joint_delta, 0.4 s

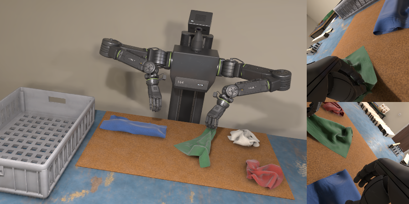R joints 122 67 -120 138 69 -56 53, 423 -174 123, 0 0 -100, 91 42 0, 34, tips 13 16 104, 18 63 105, 3 63 105, -10 63 102, -24 65 92. L joints 103 56 -110 130 63 -49 46, 442 112 73, 0 -1 -100, -77 64 0, 0, tips 16 -39 103, 19 -50 105, 5 -39 106, -10 -38 102, -23 -40 92. Torso joints 620. Base. Camera 1856 -92 807, -91 -6 -41, -11 99 10

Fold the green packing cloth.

R500500500500500500500501t500499500i500501501m499500500r500500500l500500500 L500504498504501500493500t499485493i498510497m499507496r500499500l500500500
